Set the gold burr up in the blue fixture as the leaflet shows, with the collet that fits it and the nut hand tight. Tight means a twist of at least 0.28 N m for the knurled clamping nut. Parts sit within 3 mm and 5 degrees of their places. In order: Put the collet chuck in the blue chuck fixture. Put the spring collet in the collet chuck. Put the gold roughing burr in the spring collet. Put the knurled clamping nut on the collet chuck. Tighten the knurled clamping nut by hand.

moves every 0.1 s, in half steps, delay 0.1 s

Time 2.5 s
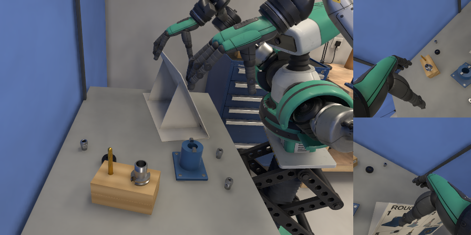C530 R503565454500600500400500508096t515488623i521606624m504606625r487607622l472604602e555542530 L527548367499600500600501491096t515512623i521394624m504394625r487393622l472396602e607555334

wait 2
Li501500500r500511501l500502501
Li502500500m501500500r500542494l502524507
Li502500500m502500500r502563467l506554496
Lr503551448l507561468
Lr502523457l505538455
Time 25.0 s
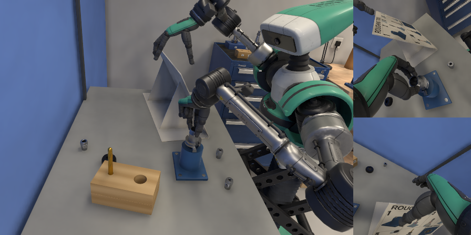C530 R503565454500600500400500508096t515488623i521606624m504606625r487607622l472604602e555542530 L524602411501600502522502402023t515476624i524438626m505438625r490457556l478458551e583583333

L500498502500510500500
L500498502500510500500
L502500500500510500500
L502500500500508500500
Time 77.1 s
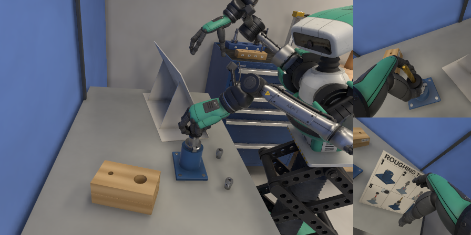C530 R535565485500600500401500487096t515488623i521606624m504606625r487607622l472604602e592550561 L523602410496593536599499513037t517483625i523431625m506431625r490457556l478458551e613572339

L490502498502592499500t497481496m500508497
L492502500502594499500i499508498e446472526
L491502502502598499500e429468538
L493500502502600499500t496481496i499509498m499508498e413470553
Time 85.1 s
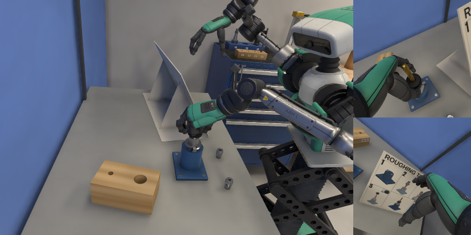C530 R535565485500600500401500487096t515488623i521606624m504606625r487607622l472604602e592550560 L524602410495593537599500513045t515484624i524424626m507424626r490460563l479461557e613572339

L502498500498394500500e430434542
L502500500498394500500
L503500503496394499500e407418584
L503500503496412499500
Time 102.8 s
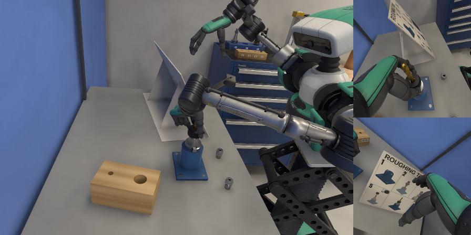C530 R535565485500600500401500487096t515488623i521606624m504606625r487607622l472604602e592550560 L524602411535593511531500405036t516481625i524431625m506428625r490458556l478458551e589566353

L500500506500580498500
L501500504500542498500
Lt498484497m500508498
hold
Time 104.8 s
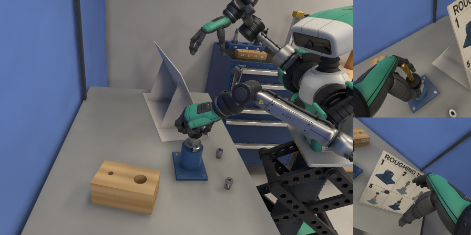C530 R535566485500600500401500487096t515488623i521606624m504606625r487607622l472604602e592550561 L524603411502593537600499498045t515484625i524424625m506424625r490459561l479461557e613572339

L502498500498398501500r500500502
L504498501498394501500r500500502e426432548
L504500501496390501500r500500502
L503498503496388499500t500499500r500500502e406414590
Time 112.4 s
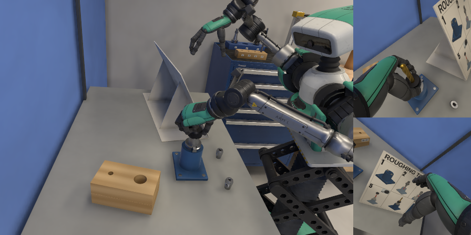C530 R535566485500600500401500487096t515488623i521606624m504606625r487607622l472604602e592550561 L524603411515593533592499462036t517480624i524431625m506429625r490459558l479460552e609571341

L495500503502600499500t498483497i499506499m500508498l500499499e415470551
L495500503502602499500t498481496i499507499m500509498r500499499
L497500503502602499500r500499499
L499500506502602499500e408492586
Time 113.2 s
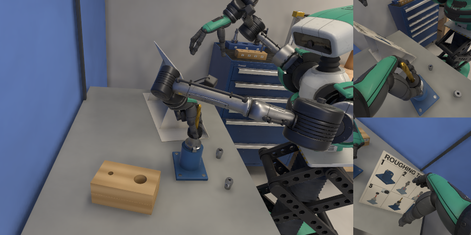C530 R535566485500600500401500487096t515488623i521606624m504606625r487607622l472604602e592550560 L524603410536593493480500402036t517480625i524430625m506428625r490457556l478458551e577565366

Lm500508498
L498498501500500500500t497486497
Lt498488498i499504499m500507499
L497498503500496500500t499495499i500502499m500503499
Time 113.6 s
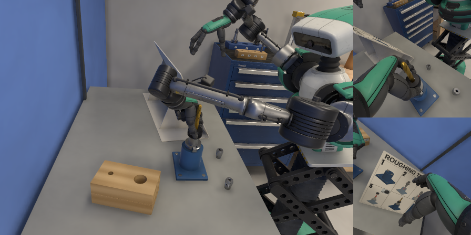C530 R535565485500600500401500487096t515488623i521606624m504606625r487607622l472604602e592550560 L525603410537593491476500403036t516480625i524430625m506428625r490457556l478458551e576565368

L495498503500490500500t500501500i500499500m500499500
L496498501500472502500
L496498499498450501500t500501500i500498500m500498500e538492454
L499498498500426500500t500501500i500498500m500498500
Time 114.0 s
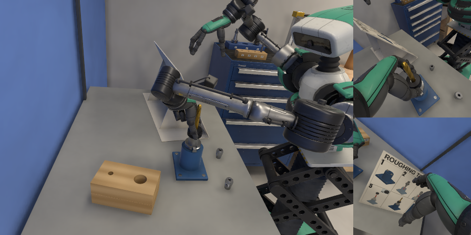C530 R535566485500600500401500487096t515488623i521606624m504606625r487607622l472604602e592550561 L524603411537593496491499400040t517483625i524429625m506427625r490457556l478458551e578565365

L501498496500404500500t500503500i500497500m500497500
L501498494500392502500e601512416
L503498495500390502500
L503498497501396502500t499499500i500498500r500501502l501502502
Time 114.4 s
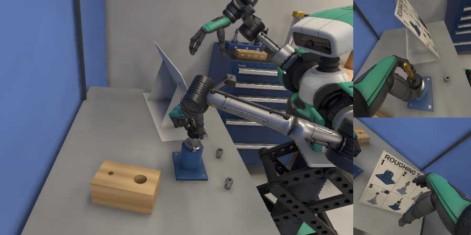C530 R535565484500600500401500487096t515488623i521606624m504606625r487607622l472604602e592550561 L523603411531593521559499419045t516485625i524426625m506424625r490457556l478458551e594566349

L503500497500400502500t499498500i500498500r500502506l500502505
L504500499500404502500r500501505l500501504
L504498499500408502500r500501503l500501503
L504498499500408502500t500498500r500500502l500500502
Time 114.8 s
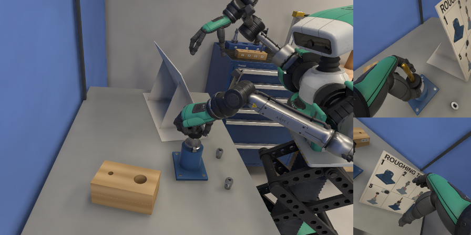C530 R535566485500600500401500487096t515488623i521606624m504606625r487607622l472604602e592550561 L523603411508593536598499480046t515484625i524424625m506424625r490459561l478460555e611571340

L504498499498404501500r500500502
L502498500498400501500r500500502l501500502
L502498500498396501500r500500502e440442535
L502500500498392501500
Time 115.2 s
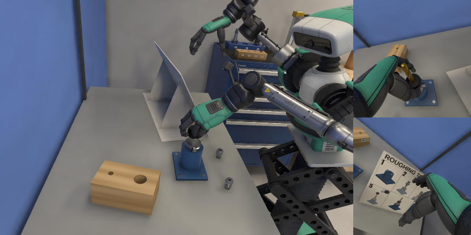C530 R535565485500600500401500487096t515488623i521606624m504606625r487607622l472604602e592550561 L523603410482592533587499549045t515483625i524424625m506424625r490459563l479461557e610570340

L502498500496390501500t500499499r500501501l500500501e407418578
L503498503496394499500r500501501e409420593
L503498503496430499500
L502498500496472499500
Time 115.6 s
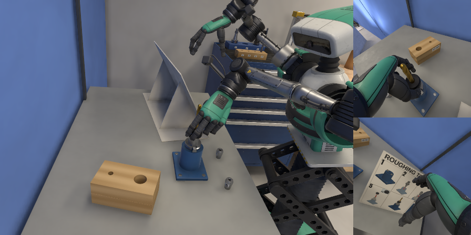C530 R535566485500600500401500487096t515488623i521606624m504606625r487607622l472604602e592550560 L523603410463592511529500596045t515483624i524424625m506424625r490460565l479461559e592554355

hold
hold
L500500500t500500501
hold
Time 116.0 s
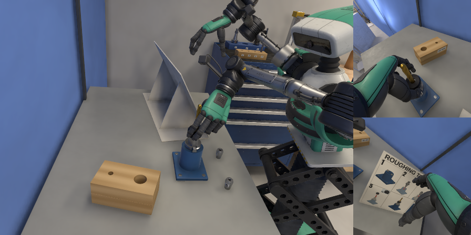C530 R535565484500600500401500487096t515488623i521606624m504606625r487607622l472604602e592550560 L523603410463593508523500597045t516484624i524424625m506424625r490460565l479461559e589552359

L500500500500502500500t499500500i500505500m500505500r500500501l500500501
L502500499500506498500
L503502497500516498500i500505500m500505500
L500500498502530500500t500493499m500501499
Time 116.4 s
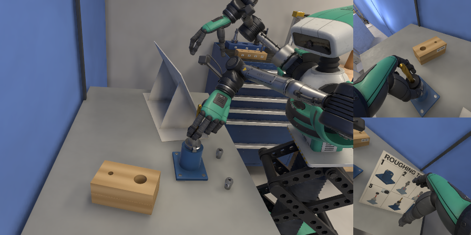C530 R535566485500600500401500487096t515488623i521606624m504606625r487607622l472604602e592550560 L523603410464593510527500596041t515484624i524428625m506428625r490460566l478461559e590552358

L499500498502552500500t501480497i499507499m500506498r500499498l501500498
L499500498500576498500t502469492i498512496m500512495r500500497
L499500496500592498500t502468491i498512496m499515495l501500497e580560433
L497500495502598500500i499513496m499516495r500500497
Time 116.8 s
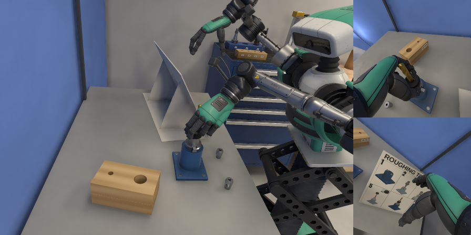C530 R535566485500600500401500487096t515488623i521606624m504606625r487607622l472604602e592550561 L523603410473593524566499575035t517480624i523432625m506428624r490460564l479461558e598559349

L497500497502598500500t499471492i499512497m500515496r500500497l501500497
L497500497502598500500t498473493i499510498m500513497r500500497
L496500499502598499500t497476494i499509498m500511497r500500497l500500498
L494500499504596499500t497480495i499507498m500509497r500500497l500500498
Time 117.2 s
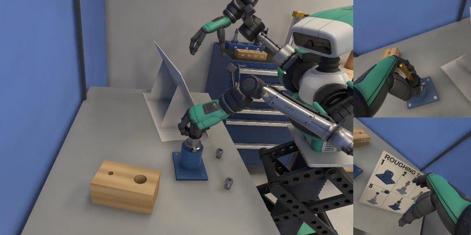C530 R535566485500600500401500487096t515488623i521606624m504606625r487607622l472604602e592550561 L524603411497593536599499512035t517480624i524432625m506429625r491460560l480461555e612571340

L494500499504594499500t497484497i499505499m500507498l500500498
L494500500504594501500t496486497i499504499r499499498l500499498e458476520
L496500501502594500500t496486497i500503499
L496500501502596499500t496485497i500504499
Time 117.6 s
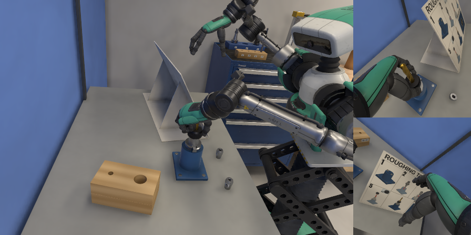C530 R535566485500600500401500487096t515488623i521606624m504606625r487607622l472604602e592550561 L524603411521593530583499445036t517481625i523432625m506429625r490460557l479460552e608570341

L495502503502598499500t496484496m500508498r500498499l500499499
L497500505502598499500t496482496i499506499m500509498e407484568
L497500505502598499500l500499499
L499500506502600499500t496482496m500510498r500499499e409492591
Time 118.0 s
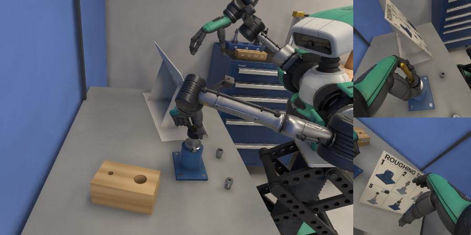C530 R535565484500600500401500487096t515488623i521606624m504606625r487607622l472604602e592550560 L524603411536593509526500403036t516480624i524431625m506428625r490458556l478459551e590566352

L499500506500588498500
L499500506500550498500t496483496
L500500500500500500500
Lt494483496m500508498
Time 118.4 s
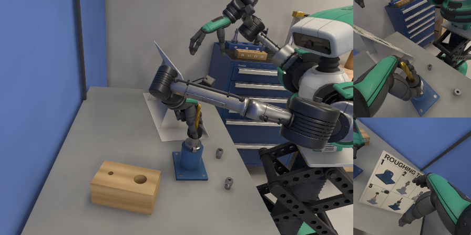C530 R535566485500600500401500487096t515488623i521606624m504606625r487607622l472604602e592550560 L524603411537593493479501402035t517481624i524431625m506429625r490457556l478459551e576565367

hold
hold
hold
hold
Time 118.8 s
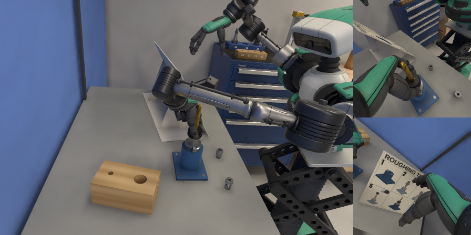C530 R535565485500600500401500487096t515488623i521606624m504606625r487607622l472604602e592550560 L525603410536593494484500401036t516480624i524431625m506428625r490457556l478459551e578565365

Lt496485497i499505499
L495500503499496498500t498493499i500503500m500504499
L495500503499488498500t500501500i501500500m500501500
L495500503498468500500i500499500m500499500
L496500499500446500500t500501500i499498500m500498500e543496451
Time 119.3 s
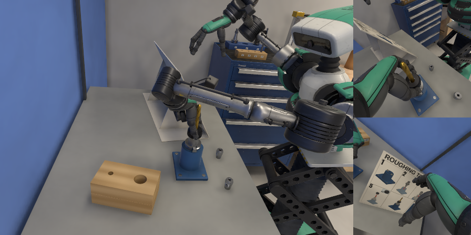C530 R535565485500600500401500487096t515488623i521606624m504606625r487607622l472604602e592550560 L524603411537593496488500401037t516481625i524431626m506428626r490457556l478459551e578565364

L499500496500418500500t499501500i499497500m500497500
L501500494500396502500t500502500i500497500m500496500
L503500495500388502500
L503496497500394502500t500500499i500497500r500501502l500501501
